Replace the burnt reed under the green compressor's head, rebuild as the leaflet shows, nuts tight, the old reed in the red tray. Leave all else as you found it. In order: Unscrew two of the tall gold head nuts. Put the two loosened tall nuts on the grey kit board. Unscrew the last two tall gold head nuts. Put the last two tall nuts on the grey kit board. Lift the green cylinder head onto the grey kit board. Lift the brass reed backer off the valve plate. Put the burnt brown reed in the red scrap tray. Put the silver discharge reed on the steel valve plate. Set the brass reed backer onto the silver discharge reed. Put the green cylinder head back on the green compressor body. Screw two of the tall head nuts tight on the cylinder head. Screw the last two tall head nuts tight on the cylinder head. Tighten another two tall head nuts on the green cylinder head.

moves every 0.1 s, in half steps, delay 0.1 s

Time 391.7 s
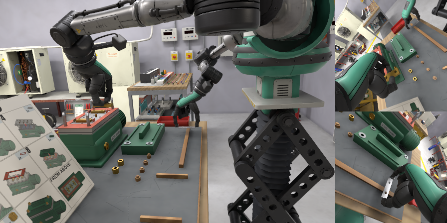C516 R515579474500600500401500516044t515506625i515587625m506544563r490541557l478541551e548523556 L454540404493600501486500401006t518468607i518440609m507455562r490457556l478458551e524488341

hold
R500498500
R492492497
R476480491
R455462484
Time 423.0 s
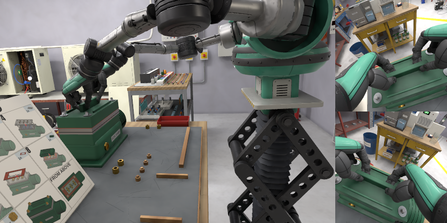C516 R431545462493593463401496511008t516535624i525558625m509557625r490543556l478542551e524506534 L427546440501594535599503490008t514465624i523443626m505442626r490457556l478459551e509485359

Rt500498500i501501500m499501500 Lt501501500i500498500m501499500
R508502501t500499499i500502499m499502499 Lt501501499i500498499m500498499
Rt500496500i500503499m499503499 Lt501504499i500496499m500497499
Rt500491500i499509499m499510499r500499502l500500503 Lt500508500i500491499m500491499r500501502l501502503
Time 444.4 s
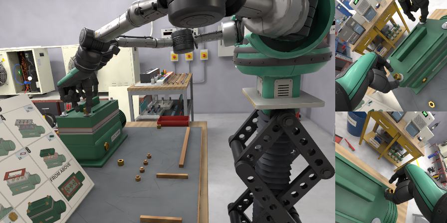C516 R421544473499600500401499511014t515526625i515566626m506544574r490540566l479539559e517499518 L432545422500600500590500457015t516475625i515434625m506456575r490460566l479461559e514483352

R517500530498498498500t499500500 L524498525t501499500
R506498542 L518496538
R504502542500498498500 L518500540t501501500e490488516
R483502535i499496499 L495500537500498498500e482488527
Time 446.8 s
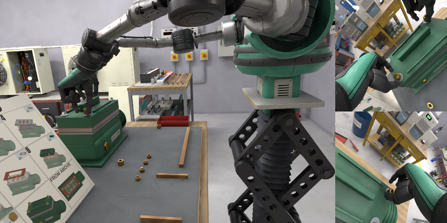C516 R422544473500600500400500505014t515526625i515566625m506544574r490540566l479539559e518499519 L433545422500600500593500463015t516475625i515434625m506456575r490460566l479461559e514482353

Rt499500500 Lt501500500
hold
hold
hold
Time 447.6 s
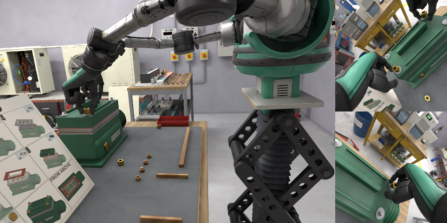C516 R426545473500600500400500505013t515527625i515566625m506544574r490540566l479539559e519501525 L437545419500600500593500463013t515473624i515433625m506456575r490460566l479461559e517482349

hold
hold
R496500515500498500500 L502500514500498500500
R494500529 L504498530
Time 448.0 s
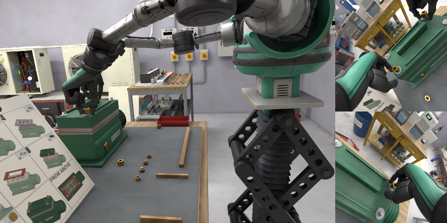C516 R426545473500600500400500505013t515527625i515566625m506544574r490540566l479539559e519501524 L437546419500600500593500463013t515473624i515433625m506456575r490460566l479461559e517482349

R500500540 L511498537
R502500540 L516498540500500500500
R483500533500500500500i499497500e498492500 L493500537i501505499
R460498514500498500500i499495500 L468498529498498500500e473496538
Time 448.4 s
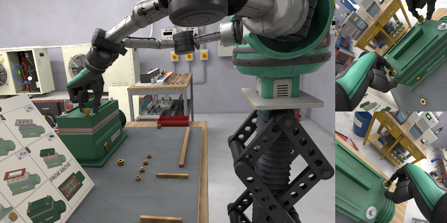C516 R425545480500600500400500504014t515527625i515569626m506544574r490540566l479539559e520501528 L438546426500600500593500464015t515473624i515430626m506456575r490460566l479461559e515482351

R466496487i500498500 L464498499e485498522
R487500468 L478500473i499500500e503500495
R498500460500498502500 L486504460502498500500e510504484
R500498458t505501500i500501500 L486500460t495499500e510504484
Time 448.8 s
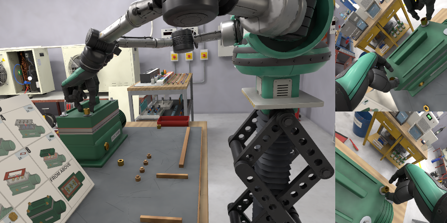C516 R420545478500600500400500503014t510525625i515566626m506544574r490540566l479539559e518499522 L432545427500600500594500465014t521474625i515434625m506456575r490460566l479461559e512482356

R519500467 L509502462t492496499e520498475
R540502484500498500500t507506499 L534502471t493494499
R534502511t502503499 L536502499500498500500t498497499
R515502532t500501500 L522500527t501500500
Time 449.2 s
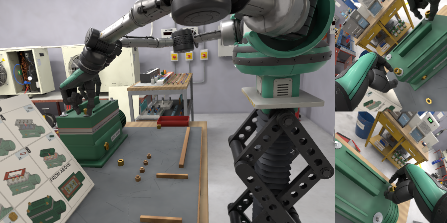C516 R425545472499600500400499501013t517527624i515566626m506544574r490540566l479539559e519499523 L435546419500600500594500466013t513472624i515434625m506456575r490460566l479461559e516481350

R504500542t498499500 L516496540
R502500540t498499500 L514498538500500500500
R480500529502498498500i499496499 L491500534i501505499
R457496508i500495499 L463500526500498500500i501506499
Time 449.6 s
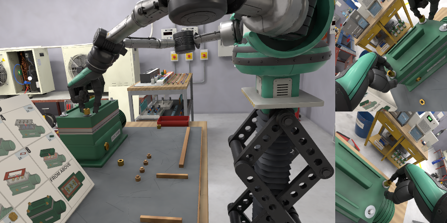C516 R425545480499600500400499501014t515527624i515569626m506544574r490540566l479539559e520500529 L438546426500600500594500467014t514472624i514431626m506456575r490460566l479461559e515481352

R465496485500498500500 L464498499
R489500469i500499500 L480500473500498500500i500501500
R498500460500498502500 L486500462
R500500458t505501500i500501500 L488500459
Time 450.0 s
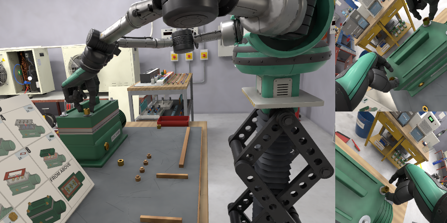C516 R420545478500600500400500500014t510525624i515566625m506544574r490540566l479539559e518499522 L432546426500600500595500468015t520475625i515434625m506456575r490460566l479461559e512482356

R521500466t507504500 L511500462500498500500t493496499
R542502486t506507500 L534500471t494493499
R534502513500498500500t502503500 L536502501500498500500t499497499
R511498533t499500500 L520498527t501499500
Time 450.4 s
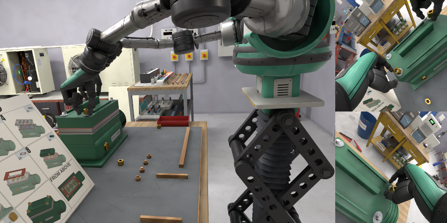C516 R425545473499600501400499499012t516528624i516566625m506544574r490540566l479539559e519500523 L436546419500600500595500469012t514472624i515434625m506456575r490460566l479461559e515483351

R502498540 L514498540
R500502538e502502516 L514500538500500500500t501501500i500501500e488486518
R478502529i499496500e495492497 L490500532i501505499
R459498510500498500500i499495499 L463498524500498500500
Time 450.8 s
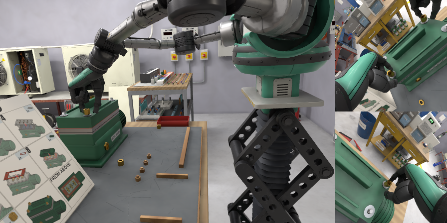C516 R425545479499600500400499498015t515527624i515570626m506544574r490540566l479539559e521501529 L438546425500600500595500470014t515472624i514430626m506456575r490460566l479461559e514482352

R468496487i500498500 L463500497i500502500
R489496467500498500500 L480498475e504498497
R500500460i500501500 L488500461500498500500e510494486
R502500457500498500500 L490500459t495499500
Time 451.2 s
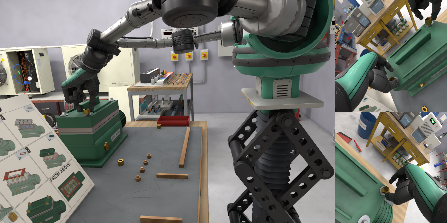C516 R420545479500600500400500497015t511525624i515566626m506544574r490540566l479539559e518499523 L432546427500600500596500471014t519474624i515434625m506456575r490460566l479461559e512482356

R522500468t507505500 L511500462t492497500
R543502488t506507499 L534500473t493494500
R535504515500498500500t502503500 L536502501500498500500t498497500
R513500534t499500500 L520500527t501499500
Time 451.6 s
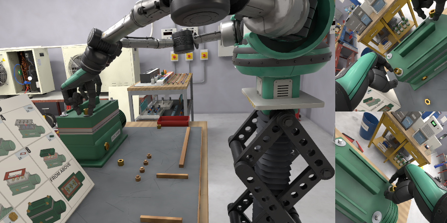C516 R425545472500600500400500495012t517528624i515566625m506544574r490540566l479539559e519500524 L436546419500600500596500472013t513473625i515434626m506456575r490460566l479461559e515482351

R500498542 L514498540t502500500
R498500541 L512500539500500500500
R478500528502500500500i499496499 L488500532500498500500
R458498506500498500500i500495499 L463498522i501506499e475494538
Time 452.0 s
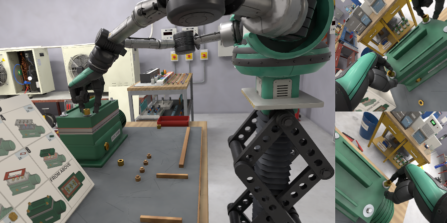C516 R425545480500600500400500495014t515527624i515568626m506544574r490540566l479539559e521501529 L438546426500600500596500473014t515472625i515431626m506456575r490460566l479461559e514481353

R467496483i500498500 L463498497i500502500e487498520
R489500469 L482500472e503498495
R500502462500498502500i500501500 L490502461500498500500i500499500
R504500457 L490500459t495499499
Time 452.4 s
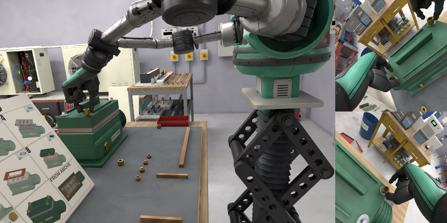C516 R420545478500600500400500494015t510525624i515566625m506544574r490540566l479539559e518500522 L432546426500600500596500474014t521474625i515434626m506456575r490460566l479461559e511481357

R524500468500498500500t507505500 L511502464t493497499
R543502488t507507499e513500547 L537502474t494494498
R533504515t502503499 L536500501500498500500t498498500
R511500533500498500500t499500500 L518498528t501500500
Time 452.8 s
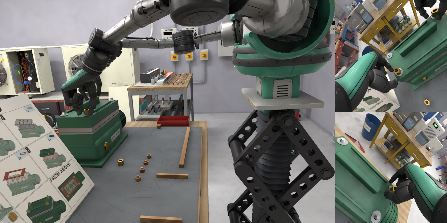C516 R425545473499600500400499492012t517528624i515567625m506544574r490540566l479539559e519500524 L436546419500600500597500475013t514472624i515434626m506456575r490460566l479461559e515481351

R500498540 L512498541500498500500
R498500541 L510500541
R478500528500500500500i499496500 L487500532i501505499
R456498506500498500500i500495500 L460498520i500506499
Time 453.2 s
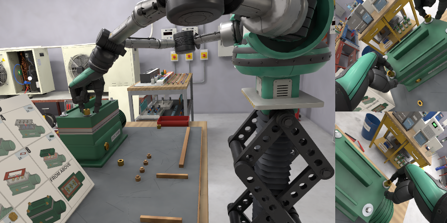C516 R425545480500600500400500491014t515527624i515569625m506544574r490540566l479539559e521500530 L438546427500600500597500476015t515473624i515431626m506456575r490460566l479461559e514481353

R467496481i500498500 L465498495500498500500i500502500
R491500467 L484502472
R502500461 L490502461500498500500e512498484
R504500459500498500500t505501500 L492500459e512496484
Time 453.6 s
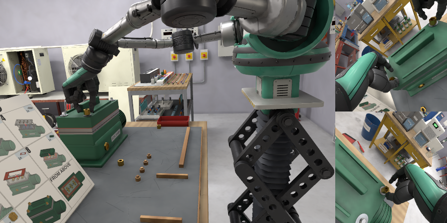C516 R420545478500600500400500491014t510525624i515566625m506544574r490540566l479539559e519500523 L432546426500600500597500477014t520474625i515434626m506456575r490460566l479461559e511482357

R524500468t508504500 L512500462500498502500t493497500e520494473
R543502488500498500500t507507499 L537504474t493493499
R533500515t502503499 L535500503500498500500t498497500
R511500533t499500500 L518500528t500499500
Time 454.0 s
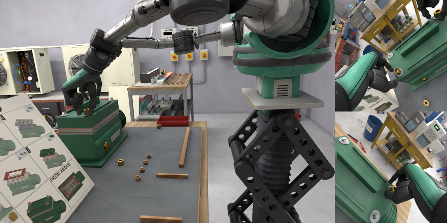C516 R425545473500600501401500489012t517528624i515566625m506544574r490540566l479539559e519500525 L436546420499600500598501478013t514472624i515434626m506456575r490460566l479461559e515481351

R500500540498498500500 L510498541t502501500
R496502541 L510500539500498500500
R476502528 L487500532
R456498506500498500500i500496499 L463498522i500505499
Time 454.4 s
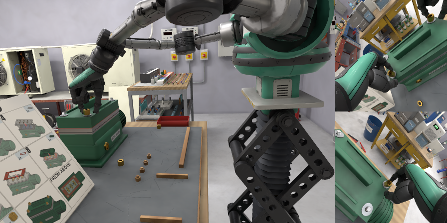C516 R424545480499600500401499488014t516527624i515568626m506544574r490540566l479539559e521501530 L437547426500600500598500480015t515473624i515431626m506456575r490460566l479461559e513481353

R469496480 L465498495i500502499
R493498467e490490475 L483502470500498500500
R504498459 L492500459i500499500
R506498459500498500500 L492500459500498500500t495499499
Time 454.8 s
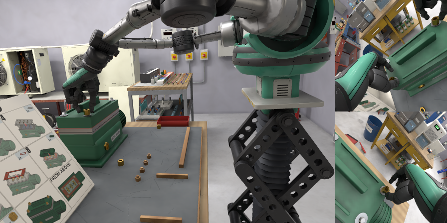C516 R420545478500600500401500487015t510525624i515566625m506544574r490540566l479539559e519500523 L432546426500600500598500480014t521474625i515435625m506456575r490460566l479461559e511482357

R524500470t507505499i500501500 L513500464t493496499
R545502487 L539502474t494493499
R541504504t502503499 L539502488t498497500e519492477
Rt499500500 Lt501500500
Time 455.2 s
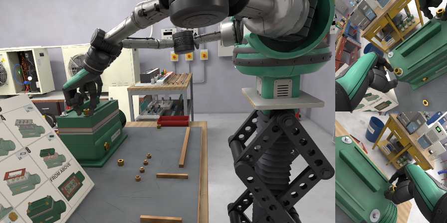C516 R426546473500600500401500486012t516528624i515567625m506544574r490540566l479539559e519500525 L436547419500600500598500481012t514472624i515433625m506456575r490460566l479461559e515482351

L505496505
hold
hold
hold
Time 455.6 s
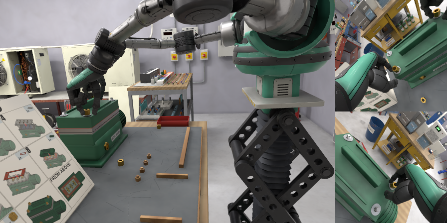C516 R427546474500600500401500486013t515528624i515567625m506544574r490540566l479539559e520501528 L438546420500600500598500481013t515473624i515433625m506456575r490460566l479461559e516481350

R494498513500498500500 L498498514500498500500
R488498528 L498498531
R492498540 L506498540500498500500
R496500541i499499500 L508500539i500502500
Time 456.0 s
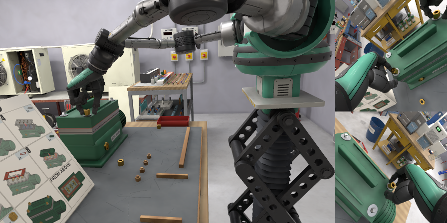C516 R425545476500600500401500485013t515528624i516568625m506544574r490540566l479539559e520501528 L437546423500600500598500482014t515473624i515431626m506456575r490460566l479461559e514481352

R478500528500498500500 L487500532i501505499
R456498504 L460498520500498500500i501506499
R469496478 L465498493i500502499
R493500467 L483500470
